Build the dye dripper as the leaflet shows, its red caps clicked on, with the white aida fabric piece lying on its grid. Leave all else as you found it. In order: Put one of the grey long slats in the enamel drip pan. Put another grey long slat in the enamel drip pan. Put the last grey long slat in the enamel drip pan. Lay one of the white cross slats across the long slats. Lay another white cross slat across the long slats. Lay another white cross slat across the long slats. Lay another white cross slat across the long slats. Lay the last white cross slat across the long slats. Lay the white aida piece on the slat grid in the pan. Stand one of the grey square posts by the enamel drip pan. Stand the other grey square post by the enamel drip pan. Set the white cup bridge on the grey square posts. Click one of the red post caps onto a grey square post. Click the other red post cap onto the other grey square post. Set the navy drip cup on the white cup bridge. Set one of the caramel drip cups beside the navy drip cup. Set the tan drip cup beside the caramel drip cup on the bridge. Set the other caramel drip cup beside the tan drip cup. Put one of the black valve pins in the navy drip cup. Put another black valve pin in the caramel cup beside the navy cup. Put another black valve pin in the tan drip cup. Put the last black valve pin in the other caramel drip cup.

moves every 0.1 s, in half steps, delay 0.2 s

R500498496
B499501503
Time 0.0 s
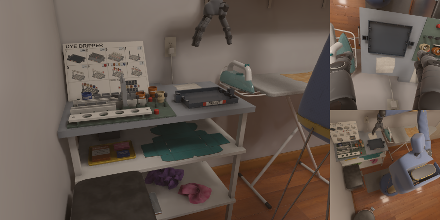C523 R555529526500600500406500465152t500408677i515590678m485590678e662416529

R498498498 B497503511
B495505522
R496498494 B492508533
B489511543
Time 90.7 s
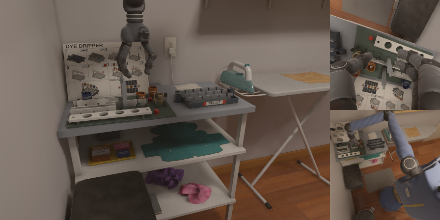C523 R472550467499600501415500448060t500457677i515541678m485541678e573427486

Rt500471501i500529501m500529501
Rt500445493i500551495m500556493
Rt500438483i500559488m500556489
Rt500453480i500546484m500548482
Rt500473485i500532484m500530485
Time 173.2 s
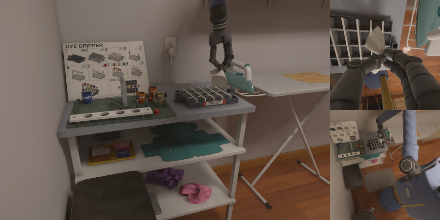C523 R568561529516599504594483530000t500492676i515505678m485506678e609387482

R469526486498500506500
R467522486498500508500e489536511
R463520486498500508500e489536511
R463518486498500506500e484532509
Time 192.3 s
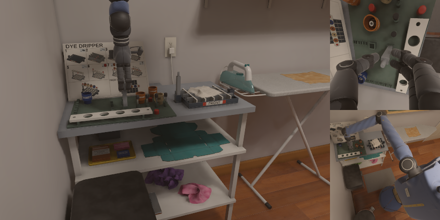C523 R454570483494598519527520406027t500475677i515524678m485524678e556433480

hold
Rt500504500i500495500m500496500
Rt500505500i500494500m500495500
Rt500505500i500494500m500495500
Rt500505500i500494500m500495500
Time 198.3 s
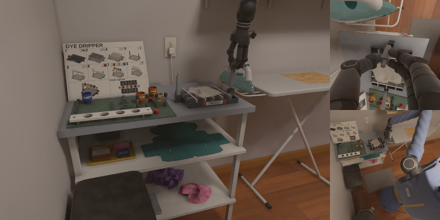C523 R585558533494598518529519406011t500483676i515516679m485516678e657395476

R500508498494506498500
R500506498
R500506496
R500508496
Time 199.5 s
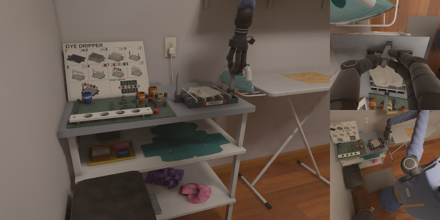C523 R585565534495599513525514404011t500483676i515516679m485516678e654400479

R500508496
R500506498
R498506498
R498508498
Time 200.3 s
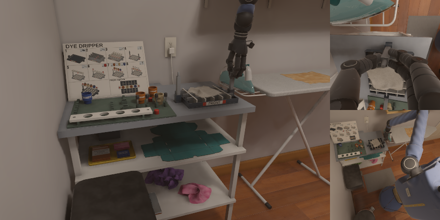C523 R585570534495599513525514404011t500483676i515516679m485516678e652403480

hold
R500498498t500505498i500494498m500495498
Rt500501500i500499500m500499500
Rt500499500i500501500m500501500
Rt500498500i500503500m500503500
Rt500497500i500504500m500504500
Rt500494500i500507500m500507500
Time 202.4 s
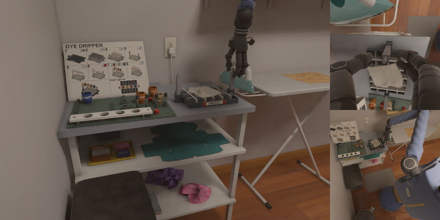C523 R584565534495599513525514404060t500458677i515541678m485541678e654400479

R430444462e462486508
R411470455496500498500e447500517
R405490451e433516524
R401500450e429524526
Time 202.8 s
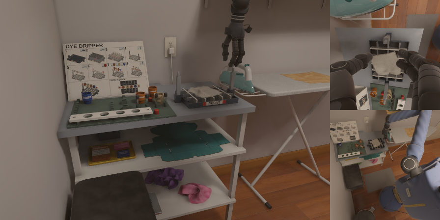C523 R576550529495599512525513404060t500457677i515541678m485541678e652392477

R403500448498500498500e427528526
R405500447496500498500e427528524
R405500447e425528522
R405500447498500500500e423528520
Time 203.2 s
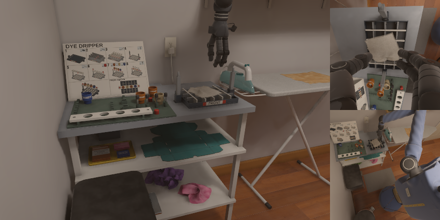C523 R555550519496599510525511404060t500457677i515541678m485541678e640395481

R403498448498498500500e421530519
R405500447498498498500e419534517
R405502447498500498500e417536515
R405504449496500500500e417540513
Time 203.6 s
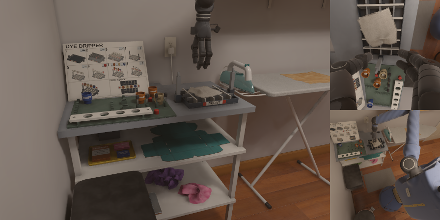C523 R534550508497600508525509404060t500457677i515541678m485541678e625400485

R407510449e414540509
R409520449498500500500e406540505
R411528451e406548503
R411532451498500500500e404548500
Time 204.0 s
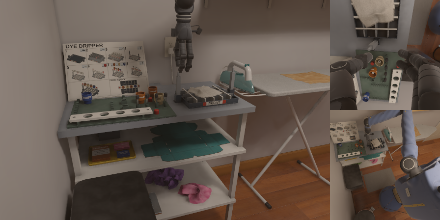C523 R514552497497600506525506404060t500457677i515541678m485541678e609407488

R411532451e404550496
R413534451498498500500e405550491
R415534453498498500500e407548487
R415534453498500500500e407550483
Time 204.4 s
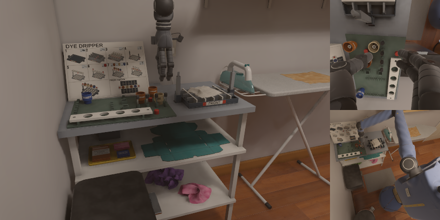C523 R494559487498600504525505403060t500457677i515541678m485541678e590416488

R415532453
R415532453498500500500
R415536453
R415538453
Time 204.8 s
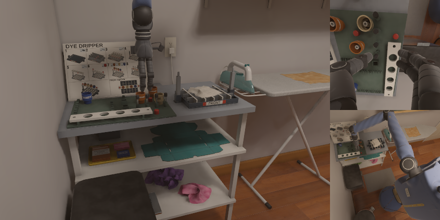C523 R475567477498600502526503403060t500457677i515541678m485541678e571426485

R417540455500500500500
R423542458498500500500
R432540462
R446534469
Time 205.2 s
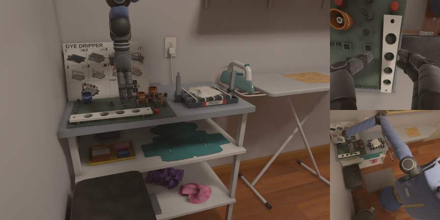C523 R456576467500600501526501403060t500457677i515541678m485541678e552437478

R461528476e446526467
R475522483500500502500e460520474
R485512489
hold
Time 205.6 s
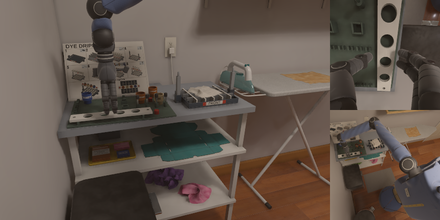C523 R443585461500600500526500403060t500457677i515541678m485541678e539445471

hold
hold
hold
hold
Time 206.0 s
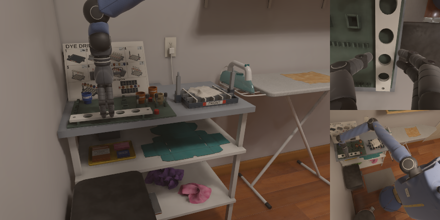C523 R440587459499600500526500403060t500457677i515541678m485541678e536446469

hold
R506496500
R508496502
hold
hold
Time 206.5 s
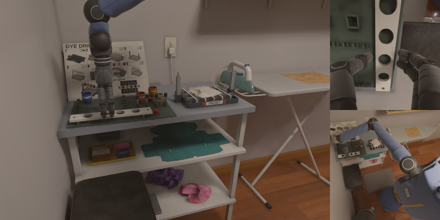C523 R441587460499600500526500403060t500457677i515541678m485541678e537446470

hold
R502502498
R502510498500498500500
R502516498
R502518500
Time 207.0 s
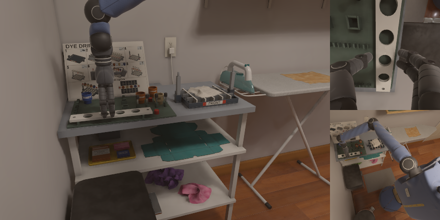C523 R441588460499600500526500403060t500457677i515541678m485541678e537446470

R502514500
R502506498
hold
R504496498
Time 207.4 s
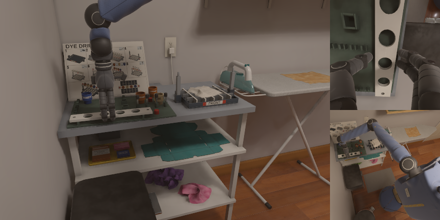C523 R441592460499600500527500404060t500457677i515541678m485541678e535448469

hold
hold
Rt500504500i500496500m500496500
Rt500505500i500495500m500495500
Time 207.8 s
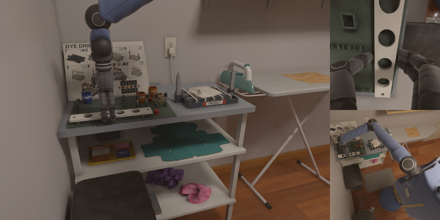C523 R441592460499600500527500404060t500457677i515541678m485541678e535448469

Rt500505500m500495500
Rt500505500i500495500m500495500
Rt500506500i500495500m500495500
Rt500502500i500499500m500494500
Rt500505499i500497499m500496499
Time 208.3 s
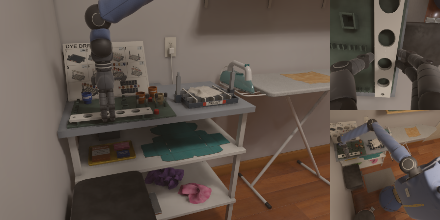C523 R441592460499600500527500404051t500463677i515536678m485536678e535448469

Rt500514496i500490498m500490497
Rt500522493i500484496m500484495
Rt500523492i500483495m500483495
Rt500524492i500482495m500482495
Rt500523493
R502494498
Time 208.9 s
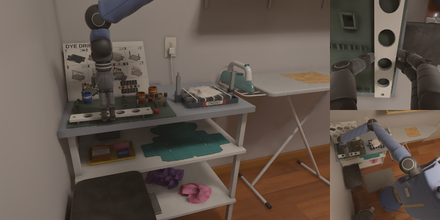C523 R441592460499600500527500404046t500466676i515534678m485534678e535448469

R502484498
R504472500
R512456505
R523442511
R543434522
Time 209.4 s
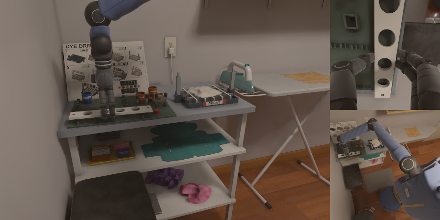C523 R441589460499600500527500404046t500466676i515534678m485534678e536447469

R560434533
R575436542
R583442547498498498500
R589452551
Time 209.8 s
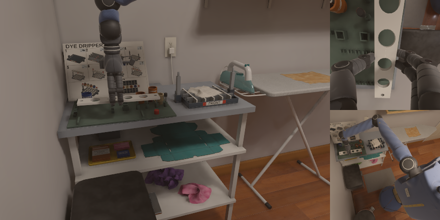C523 R451576466499600500527500404046t500466676i515534678m485534678e547439476

R589458551e576464530
R591460551
R591462551
R593462555
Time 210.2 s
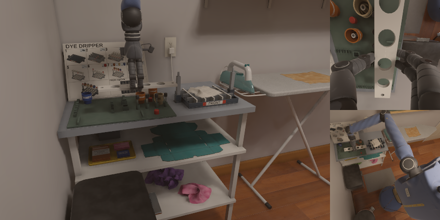C523 R469566477499600499528500404046t500466676i515534678m485534678e565429483

R593462553
R591460551500498500500e579466511
R593460551
R593462553
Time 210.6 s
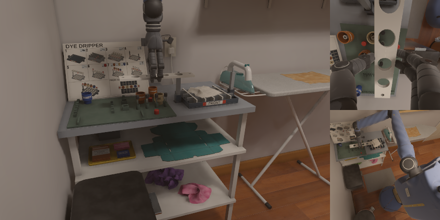C523 R489559488499600500528500404046t500466676i515534678m485534678e584419487

R593466555
R593474553e564470498
R595482553e564480498
R595492555e556482497
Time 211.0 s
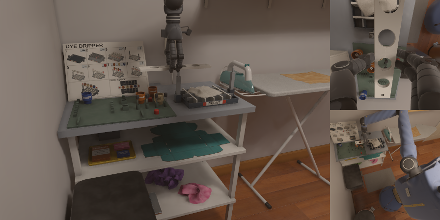C523 R509552500499600500529500404046t500466676i515534678m485534678e602410488

R593502555e548482495
R591508553500498500500e542490496
R585508547
R572510540
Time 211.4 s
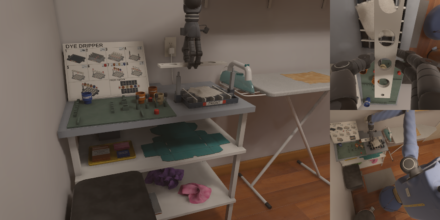C523 R529552512499600499529500404046t500466676i515534678m485534678e617404487

R556510531
R537512520
R523510511
R508504504
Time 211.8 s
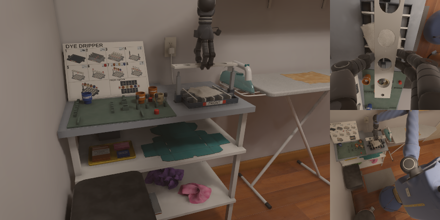C523 R544555521499600499529500404046t500466676i515534678m485534678e626401486

hold
R500496496
hold
hold
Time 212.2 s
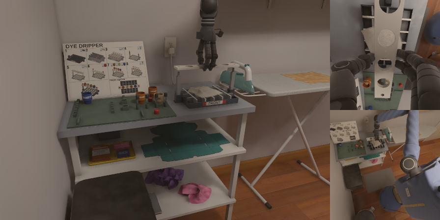C523 R546556522499600499529500404046t500466676i515534678m485534678e627401485

hold
R498498496
R496498496
hold
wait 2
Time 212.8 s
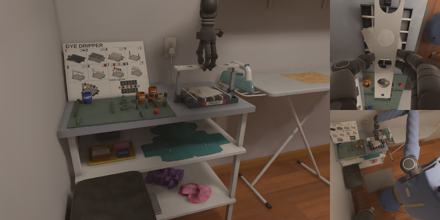C523 R546556522499600499529500404046t500466676i515534678m485534678e627401486

R500498496
R500502496500500498500e484516505
R500506498
R500508498500498498500
R500506496500498498500
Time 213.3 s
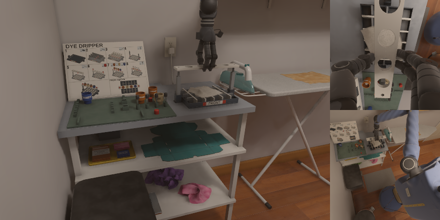C523 R546557522499600499529499404046t500466676i515534678m485534678e626402486

R500506496
R500506496
R500506496
R500506498
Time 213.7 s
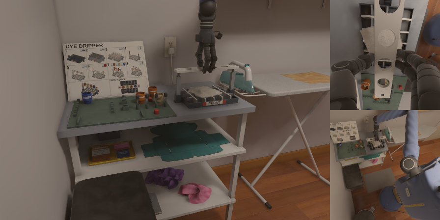C523 R546559522501600499530499405046t500466676i515534678m485534678e624403486

R500508498
R500508496
R500506496
R500506498
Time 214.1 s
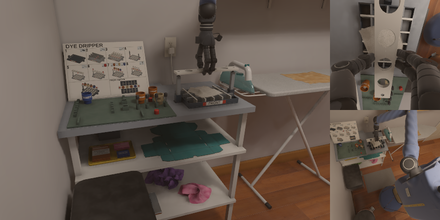C523 R546562522501600499530499405046t500466676i515534678m485534678e623404486

R500506498
R500504498
R502500498
hold
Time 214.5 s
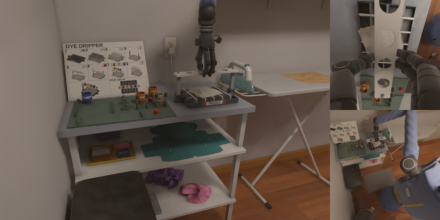C523 R545564521500600499530499405046t500466676i515534678m485534678e622405487

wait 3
R500498498t500518495i500485496m500485496
Rt500507499i500494499m500494499
Rt500499500i500501500m500501500
Rt500498500i500502500m500502500
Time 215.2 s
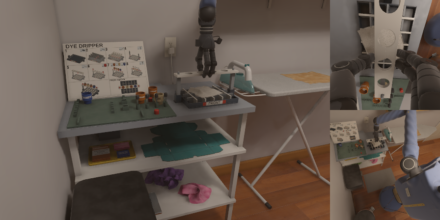C523 R546564522500600499530499405046t500465676i515534678m485534678e622405487

Rt500497500i500503500m500503500
Rt500497500i500504500m500504500
Rt500496500i500504500m500504500
R500496496
Ri500501500
hold
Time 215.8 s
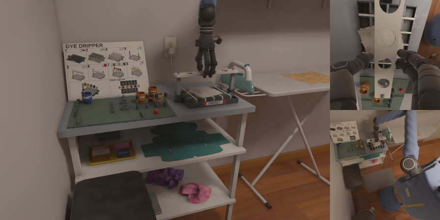C523 R546565522501600499530499405056t500460677i515539678m485539678e622405487

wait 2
R500494498
R500480498
R498464496e502496500
R485450483502498500500e502490498
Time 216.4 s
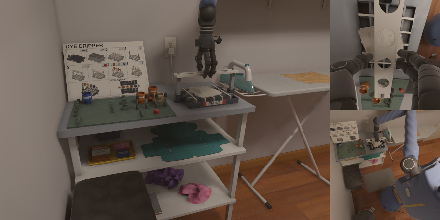C523 R546564522501600499530499405058t500459677i515540678m485540678e622405487

R468446470502496502500e494488498
R449454453502494502500e482496501
R432468440504494502500e468504504
R422484432506492502500e456514507
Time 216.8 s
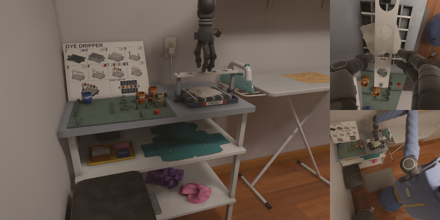C523 R542555519500600500532500405058t500459677i515540678m485540678e625401486

R422492430506492504500
R422500428504490504500
R426506430504490502500
R426522432506492504500e434540510
